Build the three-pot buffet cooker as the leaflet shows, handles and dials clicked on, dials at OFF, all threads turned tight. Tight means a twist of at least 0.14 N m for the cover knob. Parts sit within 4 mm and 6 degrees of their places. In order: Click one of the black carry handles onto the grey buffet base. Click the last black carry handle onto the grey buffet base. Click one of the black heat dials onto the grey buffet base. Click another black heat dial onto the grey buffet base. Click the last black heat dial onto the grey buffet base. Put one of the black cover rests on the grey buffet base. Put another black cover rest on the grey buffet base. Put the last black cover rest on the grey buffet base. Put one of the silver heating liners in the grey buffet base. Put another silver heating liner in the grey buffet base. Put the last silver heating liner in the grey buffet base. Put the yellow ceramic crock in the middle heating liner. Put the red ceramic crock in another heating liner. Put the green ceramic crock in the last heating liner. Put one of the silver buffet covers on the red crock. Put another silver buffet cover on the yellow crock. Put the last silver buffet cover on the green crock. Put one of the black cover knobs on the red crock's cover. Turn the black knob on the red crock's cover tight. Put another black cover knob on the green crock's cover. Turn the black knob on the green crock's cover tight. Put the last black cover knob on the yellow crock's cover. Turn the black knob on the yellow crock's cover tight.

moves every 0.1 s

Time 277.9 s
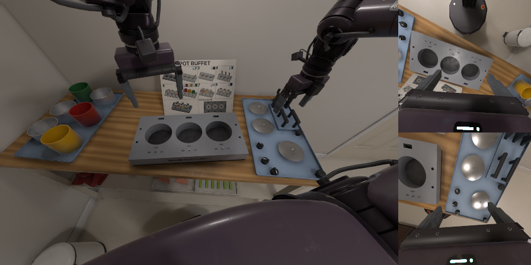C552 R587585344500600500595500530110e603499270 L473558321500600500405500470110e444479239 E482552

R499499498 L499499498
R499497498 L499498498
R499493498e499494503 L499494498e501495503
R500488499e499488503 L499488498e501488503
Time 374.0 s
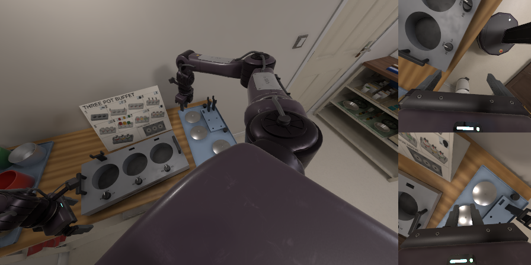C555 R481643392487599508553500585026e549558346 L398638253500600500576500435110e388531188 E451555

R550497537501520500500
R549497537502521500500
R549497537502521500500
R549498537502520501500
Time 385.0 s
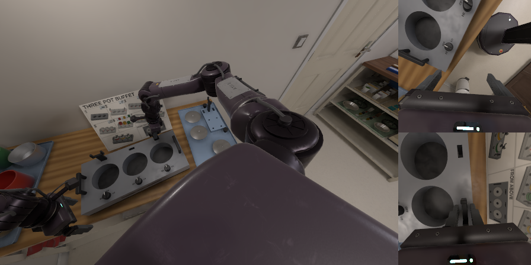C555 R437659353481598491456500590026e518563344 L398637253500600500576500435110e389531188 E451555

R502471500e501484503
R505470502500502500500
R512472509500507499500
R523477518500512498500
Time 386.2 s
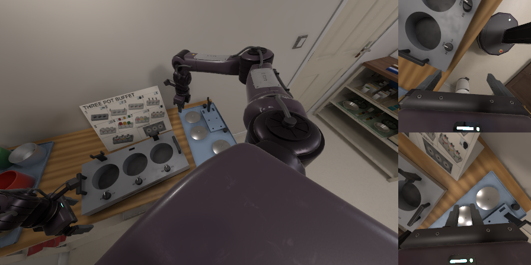C555 R478642389487599505538500592026e547554347 L398638253500600500576500435110e388531189 E451555

R547499540502527500500
R547499540502527500500
R547499540502528501500
R546501539503528501500
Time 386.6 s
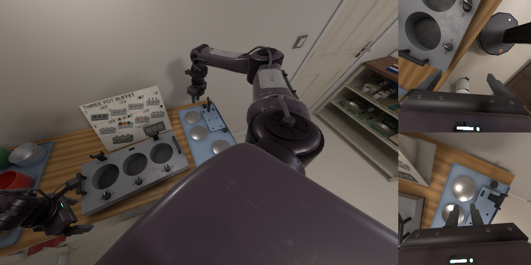C556 R499642408490599512573499568026e553554345 L398638253500600500576500435110e388531188 E451555

R543504536503525501500
R538507532502522502500
R531511526502518502500
R522515518502513501500
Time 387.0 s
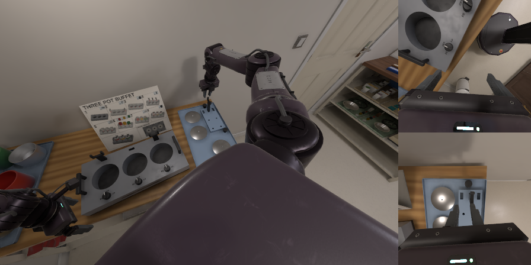C556 R516646423493598518592500539026e551557345 L397638253500600500576500435110e388531188 E451555

R513514510502508500500
R505511503501503500500
R502506499501501500500
hold
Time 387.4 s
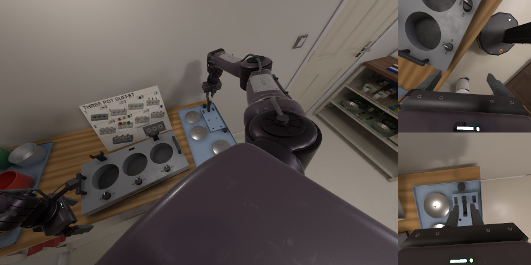C556 R519651427494598520595500531026e548560346 L398638253500600500576500435110e388531188 E451555

hold
hold
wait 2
R500498497
R500498496
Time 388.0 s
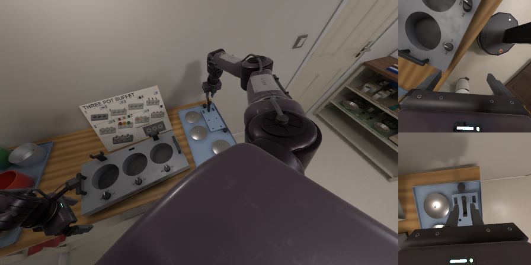C556 R519651427494598520595500531026e548560346 L398638253500600500576500435110e388531188 E451555

hold
hold
hold
R499508497
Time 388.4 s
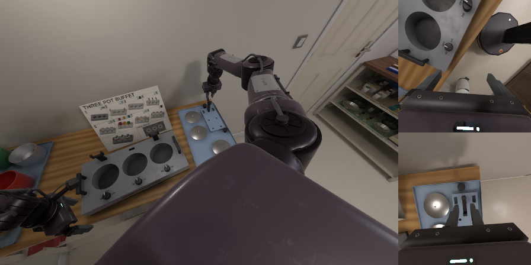C556 R519652426494598520595500531026e549560346 L398638253500600500576500435110e388531188 E451555

R499516498
R500521498500499500500
R500521498
R500516498
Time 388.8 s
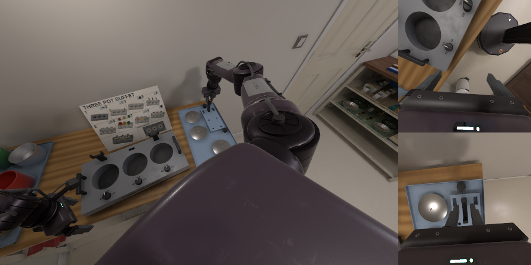C556 R519661426494598519595500532026e543565345 L398638253500600500576500435110e388531188 E451555

R500511497
R501507497
R501505497
Re493501500
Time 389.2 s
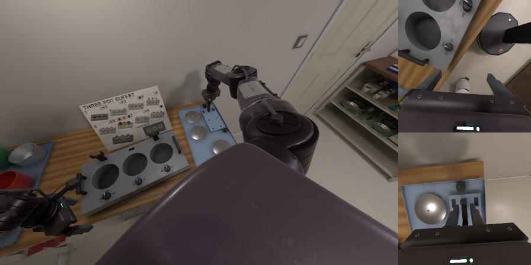C556 R519665427494598520595500532026e540568345 L398638253500600500576500435110e388531188 E451555

R500499497
hold
R501498497500501500474
hold
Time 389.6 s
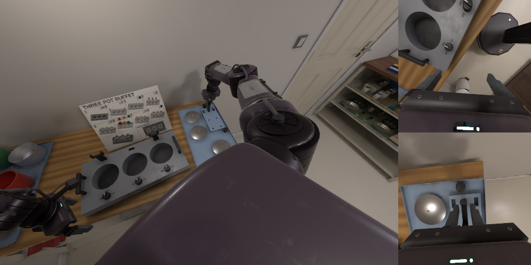C556 R519665427494598520595500532026e540567345 L398638253500600500576500435110e388531188 E451555

hold
hold
hold
hold
R500497497
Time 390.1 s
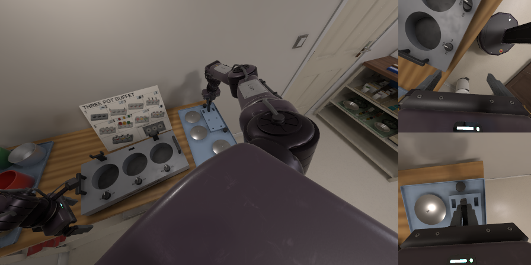C556 R519665427494598520595500532011e540567345 L398638253500600500576500435110e388531188 E451555

R500490497
R500482497
R500477496
R501475496
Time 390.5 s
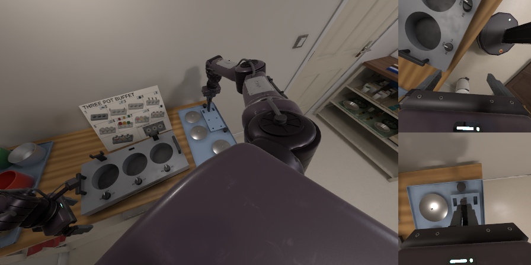C556 R519657426494598520595500531011e545563346 L398638253500600500576500435110e388531188 E451555

R501478497
R500485497
R499493497
R500497498
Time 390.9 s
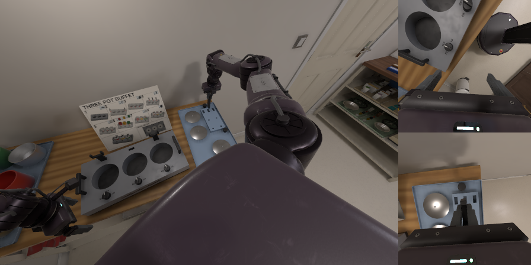C556 R519652426494598520595500532011e548560346 L397638253500600500576500435110e388531188 E451555

hold
hold
R493495491500496500500
R483492484500492500500
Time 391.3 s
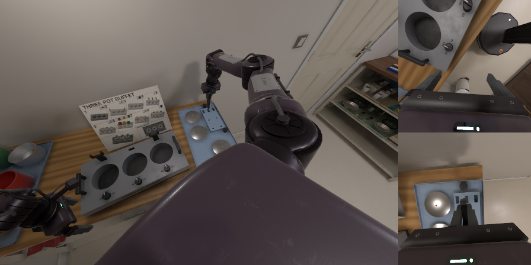C556 R517651424493598519593500536011e549559345 L398638253500600500576500435110e388531188 E451555

R471489475499488499500
R462486467498484498500
R455484462498481498500
R452483460498479498500e491492503
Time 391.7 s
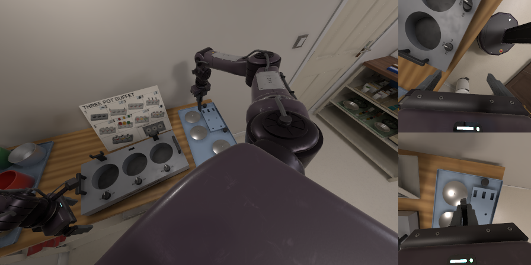C556 R499646410491598515581498558011e552557345 L397638253500600500576500435110e388531188 E451555

R452483460498479499500
R452482460498479499500
R451483460498479499500
R451483459499479499500
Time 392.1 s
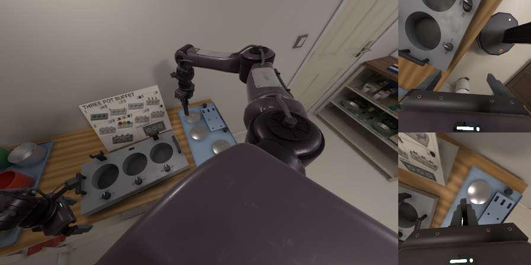C556 R477638393489599509558499582011e546554347 L398637253500600500576500435110e388531188 E451555

R451483459499478500500
R451483460499478501500e469493503
R452483460499479501500e466490502
R451482460499479501500e462484500
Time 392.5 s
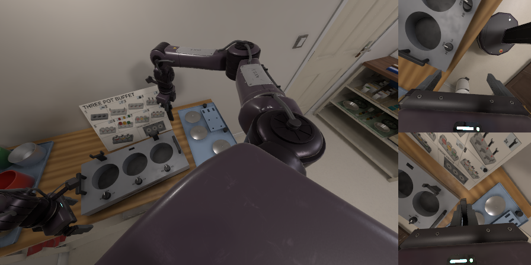C556 R455631376486599504527500596011e535551348 L398638253500600500576500435110e389531188 E451555

R451483459499479501500e458476497 Le500499503
R452483460499479501500e457478494
R452486460500479502500e457487491
R452490460500479502500
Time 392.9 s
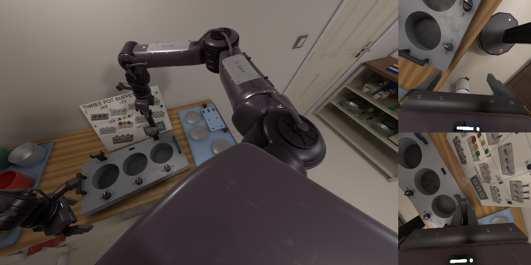C555 R433625358484599498494501600011e518542346 L398638253500600500576500435110e389531189 E451555

R453500461500479502500
R454510462500480503500
R460521466500483503500
R467529472500485503500
